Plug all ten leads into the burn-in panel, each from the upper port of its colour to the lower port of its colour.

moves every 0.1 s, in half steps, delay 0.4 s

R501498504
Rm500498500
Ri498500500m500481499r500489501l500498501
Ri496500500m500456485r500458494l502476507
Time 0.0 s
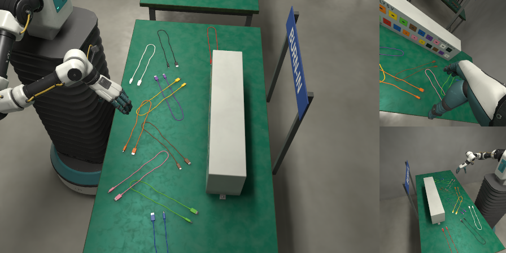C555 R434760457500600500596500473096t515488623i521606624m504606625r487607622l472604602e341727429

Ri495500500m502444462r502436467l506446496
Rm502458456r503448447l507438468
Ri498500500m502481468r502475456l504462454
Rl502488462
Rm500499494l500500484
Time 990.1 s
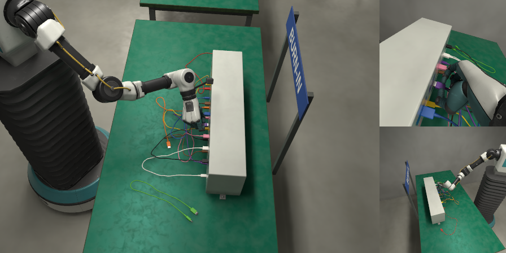C555 R520805465543590492488497401005t519532607i520558609m507545562r490543556l478542550e426752467

R502494502502500502500t501504496
hold
R500494500t501505496i500488492
Rt501507495i501486490
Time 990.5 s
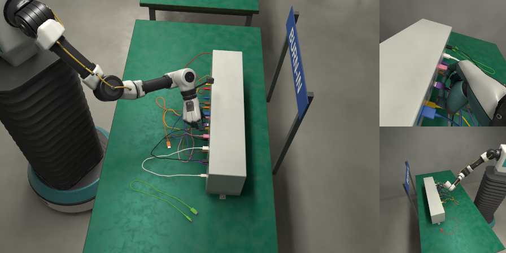C555 R521805465543590491488496401005t518532607i520558609m507545562r490543556l478542550e427752469

Rt501509494i502484489
Rt501512492i504483488
Rt500513491i504482487
Rt500515490i504480485
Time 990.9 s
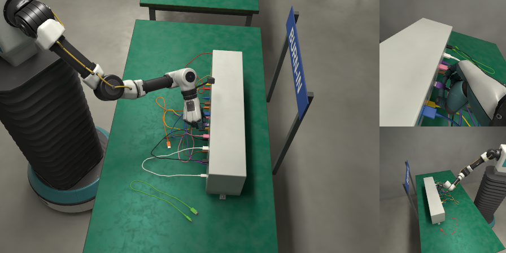C555 R521805465542590492488496401005t519532607i518558609m507545562r490543556l478542550e427752470

R500496498500492500500t500516490
R500496494500482502500
R500494494500482506500
R502492496501490508500
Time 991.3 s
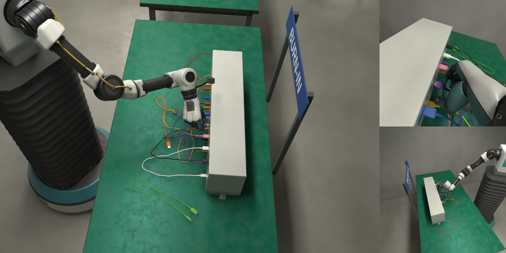C555 R521805465542590492488496401005t520532607i518558609m507545562r490543556l478542550e427752470

R502492500501496510500
R504492500501498510500
R504492500499498510500
R502492500499500510500
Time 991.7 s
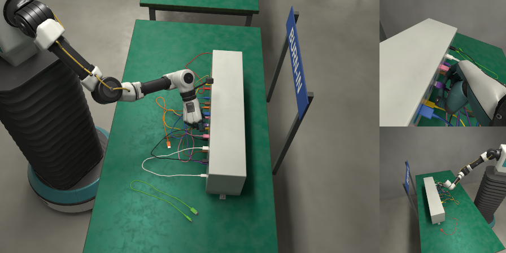C555 R521805465540592496498496400005t519532607i519558609m507545562r490543556l478542550e426751465

R502494500499500508500
hold
hold
R502494500506500500500
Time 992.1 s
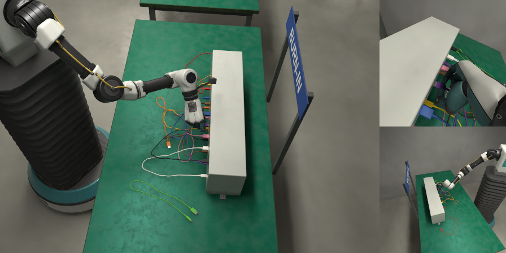C555 R521804464534594497500497400005t519532607i519558609m507545562r490543556l478542550e428750466

R502494500510500503500
R502494500504498502500
R504494500494496502500
R504494502488498503500
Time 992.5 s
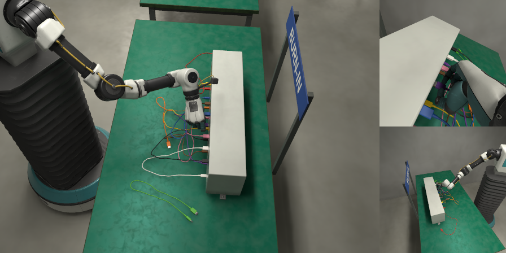C555 R521804464531595497500497400005t519532607i519558609m507545562r490543556l478542550e429749468

R504494502488504505500
R504494504496506502500
R504496502504506496500
R502496500506502494500
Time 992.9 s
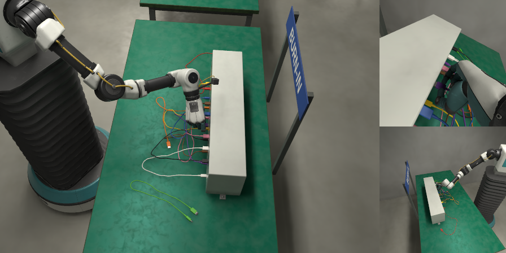C555 R521804464529596498501497400005t519532607i519558609m507545562r490543556l478542550e429748467

R502496500502498494500
R502496500500496496500
hold
hold
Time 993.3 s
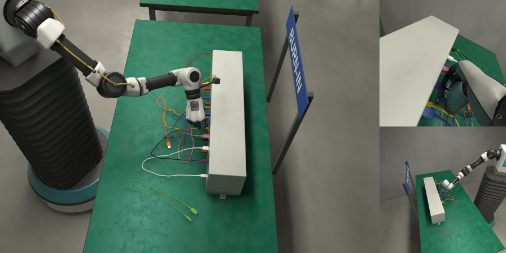C555 R521804464529596495498496400005t518532607i518558609m507545562r490543556l478542550e430749471

R502494504506504500500
R504494504510506503500
R504494502504502504500
R504492502494498506500
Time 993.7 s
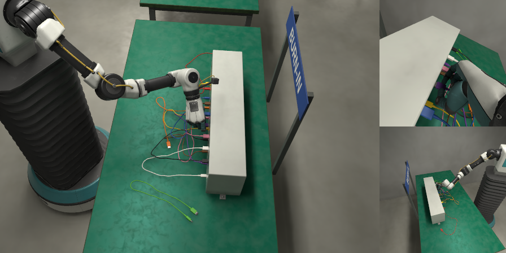C555 R521804464531595496499497400005t518532607i519558609m507545562r490543556l478542550e429749468

R504494502488500501500
R504496504488502497500
R502496504496502496500
R502496502504502496500
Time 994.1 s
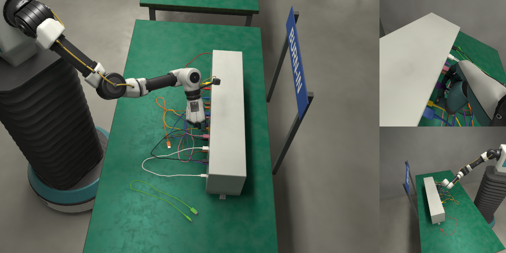C555 R521804465529596499497500400005t518532607i518558609m507545562r490543556l478542550e430748469

hold
R502496502504500498500
hold
hold
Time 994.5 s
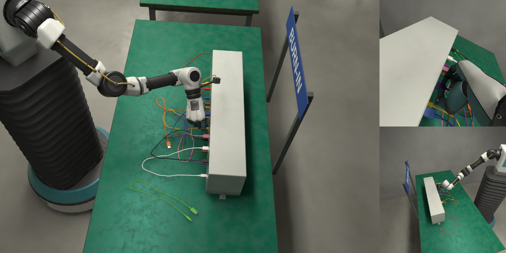C555 R521804465529595494496494400005t518532607i519558609m507545562r490543556l478542550e430750472

R500494500t500516489
R498496500t500513493i503483489
Rt500504498i501494497
Rt500499500i499501500
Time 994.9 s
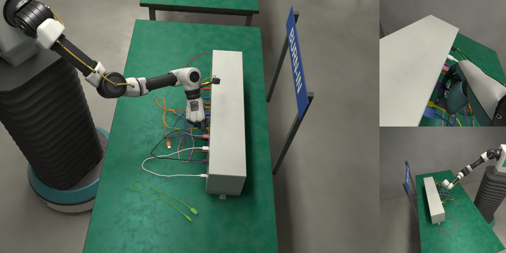C555 R521804465530595496496497400005t518532607i519558609m507545562r490543556l478542550e430749471

Rt500496501i499503500
Rt500494501i499505500
R498496502t500493500i500509499m500499505r500498504l500498504
Rt499496499i499506499m500499506r500499504l500499503
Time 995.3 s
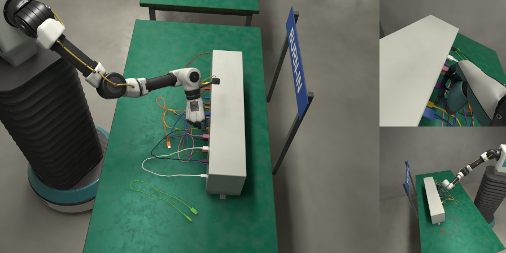C555 R521804465530595496496497400005t518532607i519558609m507545562r490543556l478542550e430749470

Rt500501499i500503499m500501507r500498507l501498506
R496496502t500503499m500500506l501499502
R490498501m500500505r500500504l501498503
R482500501502502500500m500499504r500500502l501499503
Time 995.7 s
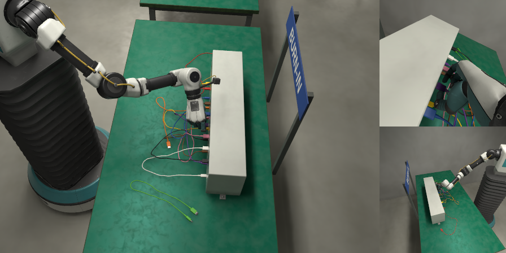C555 R522804465530595496496497400015t518525608i518565609m507544565r490542558l478541552e430749470

R478498501504502498500r500500502
R480498501504502498500r500500502
hold
R494498502r500500501l500501501
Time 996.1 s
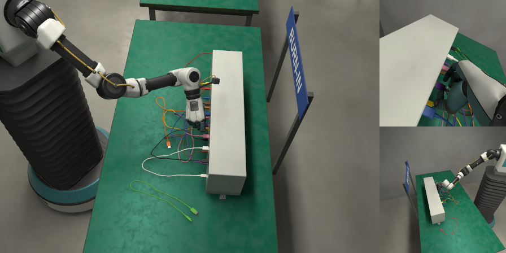C555 R521804465530595496496497400013t518527607i518567608m507544572r490541564l479539556e430749470

R498496502
hold
hold
R496496502500504500500
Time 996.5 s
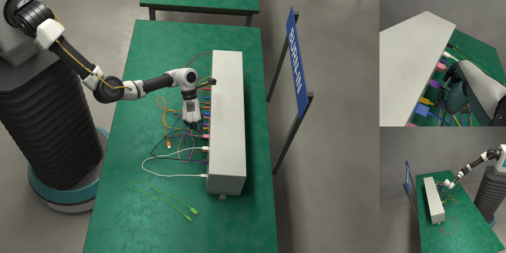C555 R518804465531595498495500400013t518528606i518567608m507544574r490541566l479539559e428749465

R494498504500510500500
R494500504500512500500
R496498504500510500500
R496498504500506500500
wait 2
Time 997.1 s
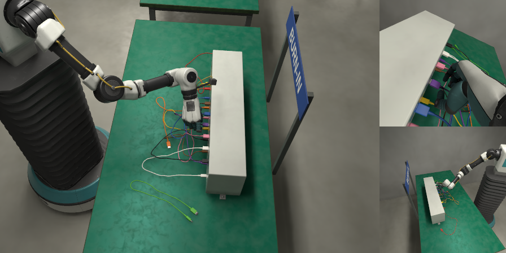C555 R518804465530595497492500400013t518528606i518567608m507544574r490541566l479539559e428749466

Rt500505500i500495500
hold
Ri501495500
Ri501495500
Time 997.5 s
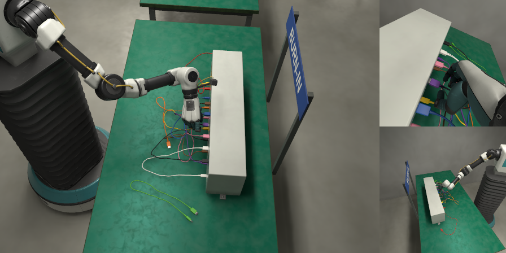C555 R517805466530595496487500401013t518528606i518567608m507544574r490541566l479539559e429750469

Rt500501500i501495500
Rt500501500i500495500
Rt500503500i500495500
Rt500503500i501495500
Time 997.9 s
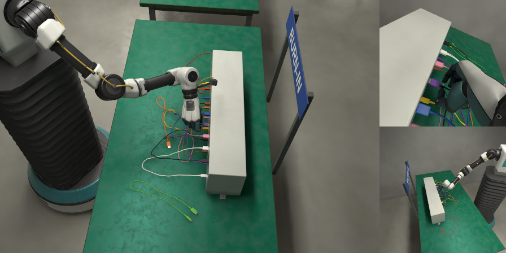C555 R517805466530595496487500401006t518532606i518562608m507544574r490541566l479539559e429750469

Rt500504500i501495500
hold
Rt500499499i500499499
Rt501508495i502492494m500500499r500500498l500500499
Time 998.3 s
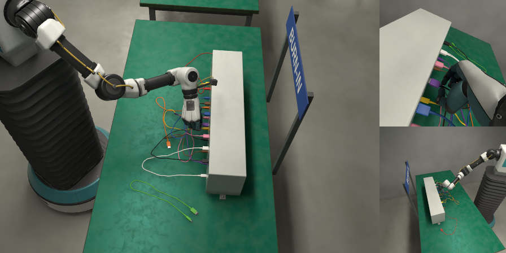C555 R517805466530595496487500401000t518534607i519555608m507544574r490541566l479539559e429750469

Rt502515490i503485489m500500497r500500497l500500497
Rt502520487i502481486
Ri500482486m500500497r500500497
Rt503517490i503483488m500500497r500500497l501501498
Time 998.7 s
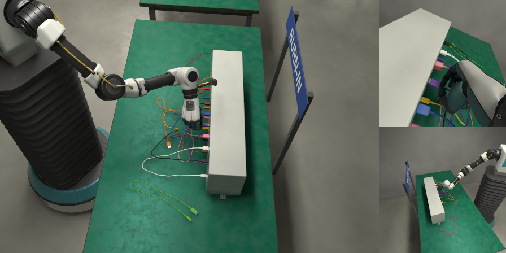C555 R517805466530595496487500401000t518535607i520553608m507544574r490541566l479539559e429750469

Rt502514493i502486491m500500497l501501498
Rt503514492i503486491m500500497r500500497l501501498
Rt502515492i503485490m500500497l500500498
Rt503516491i503485489m500500497r500501497l500500498
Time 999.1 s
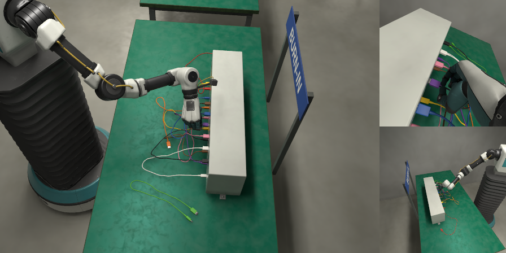C555 R517805465530595496487500401000t517538605i520551607m507544570r490540563l479539557e429750469

R500494500t503517490m500500497l500500498
Ri504484488m500500497r500501498l500501498
R502492500502500502500m500501498r500501498
R504492500t503519488i504482486m500501498l500501499
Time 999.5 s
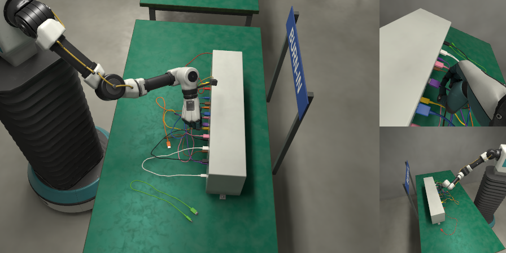C555 R517805466530595496487500401000t517538606i519551608m507544567r490540560l479540554e429750469

R506490498500500502500t504521486i505481484r499501499l500501499
R506492500500500502500r499501499
R508492501500500502500
hold
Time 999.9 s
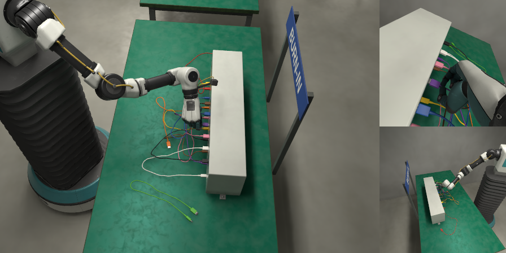C555 R517805465529596496487500401000t516538606i519551608m507544563r490542557l478541552e429749469

R508494502
R508494502
hold
hold
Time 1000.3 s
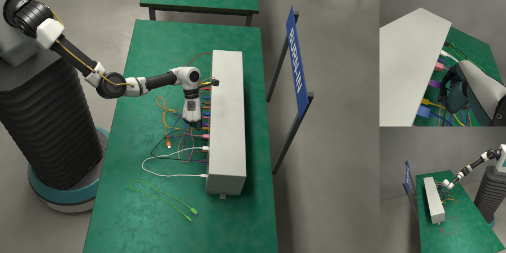C555 R518804465527596496487500401000t515538606i519551608m507545562r490543556l478542551e430749470

R508492504500498502500
R510490505502500504500
R510490507506502500500
R510494507508506495500
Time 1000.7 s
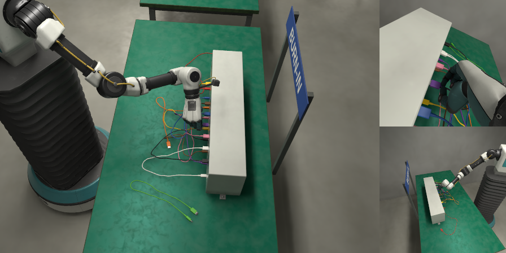C555 R518804465527596496486500401000t515538606i519551608m507545562r490543556l478542551e430749471

R510496505501500490500
R512494503493494492500
R512492503488492499500
R508492502490492505500
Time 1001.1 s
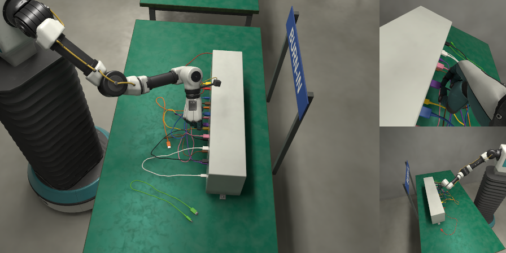C555 R518804465526597498485502401000t515538606i519551608m507545562r490543556l478542551e431748471

R508490504498496506500
R508490504506502504500
R508490504506504498500
R508492504502502494500
